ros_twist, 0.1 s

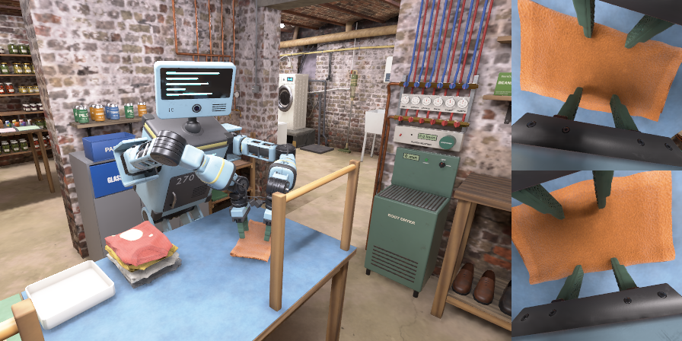R 458 -3 853, 11 7 -99, 53 -85 0, 51. L 541 53 854, -11 -8 -99, -53 85 -1, 51. Base. Camera 1246 -726 1478, -67 67 -32, 71 71 1

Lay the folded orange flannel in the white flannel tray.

right_twist: {linear: {x: 0.002, y: -0.001, z: -0.042}, angular: {x: 0.00, y: 0.00, z: 0.00}}
right_gripper: {position: 0.051}
left_twist: {linear: {x: 0.001, y: 0.006, z: -0.041}, angular: {x: 0.00, y: 0.00, z: 0.00}}
left_gripper: {position: 0.051}
cmd_vel: {linear: {x: 0.000, y: 0.000}, angular: {z: 0.00}}
